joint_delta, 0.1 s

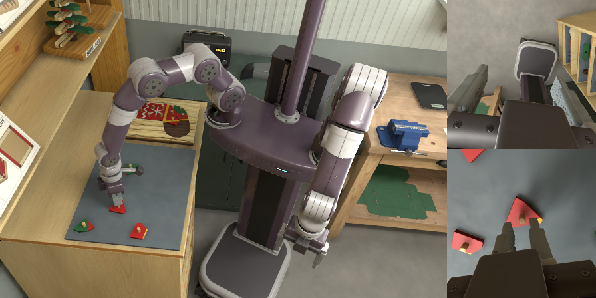R joints 33 36 42 77 0 25 7, 399 -408 66, 0 0 -100, -64 -77 0, 25. L joints 3 18 12 117 0 33 -3, 394 207 235, 0 0 -100, 0 -100 0, 94. Torso joints 872. Base. Camera 950 193 1127, -64 -27 -72, -45 89 7

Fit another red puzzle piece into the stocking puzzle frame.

R499536504478497482506500 B500500500
